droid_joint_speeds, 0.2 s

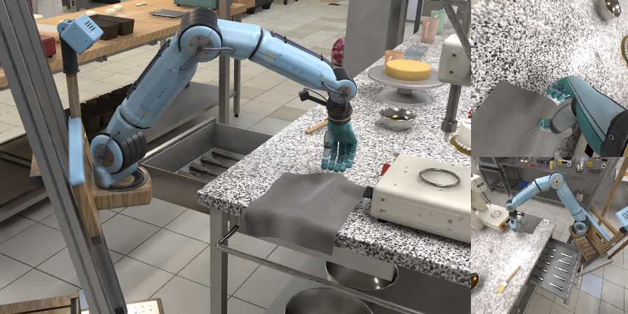R joints 43 33 34 90 -9 56 -55, 800 -242 216, -30 -30 -91, 65 64 -42, 58, tips 15 11 124, 21 83 125, 4 83 125, -13 84 121, -27 85 109. Torso joints 508. Camera 170 -1552 889, 24 88 -42, 97 -26 2

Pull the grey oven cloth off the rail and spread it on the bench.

[0.60, -0.16, 0.35, 0.21, 0.53, -0.21, -0.54, 0.39, 0.000, 0.000, 0.000, 0.000, 0.000, 0.000, 0.000, 0.000, 0.000, 0.000, 0.000, 0.000, 0.000, 0.000, 0.000, 0.000]
